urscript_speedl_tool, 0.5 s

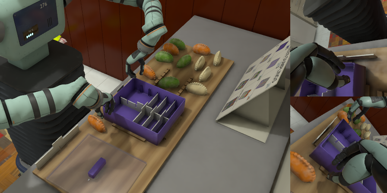R -131 733 697, 1 100 0, 57 0 82, 15, tips 13 26 105, 18 53 105, 3 53 106. L -23 728 910, 19 98 -3, 96 -18 21, 14, tips 13 -26 104, 18 -53 105, 4 -53 105. Base. Camera 842, 1 68 73, 100 -1 0

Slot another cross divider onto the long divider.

speedl(in_tool([0.037, -0.073, 0.001, 0.01, 0.01, -0.74]), a=5) # right
rq_move(207) # right
set_thumb([0.000, 0.000, 0.000]) # right
set_index([0.000, 0.000, 0.000]) # right
set_middle([0.000, 0.000, 0.000]) # right
speedl(in_tool([-0.022, -0.084, -0.008, -0.05, -0.09, 0.73]), a=5) # left
rq_move(208) # left
set_thumb([0.000, 0.000, 0.000]) # left
set_index([0.000, 0.000, 0.000]) # left
set_middle([0.000, 0.000, 0.000]) # left
set_base([0.000, 0.000, 0.000])
